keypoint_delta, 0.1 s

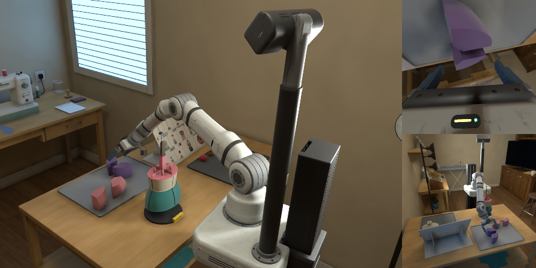R -392 869 1579, -65 75 12, -43 -24 -87, 110. Base. Camera 977, 2 42 91, 100 -4 0

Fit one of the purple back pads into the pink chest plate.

R494506500499501499500501499 B500500500
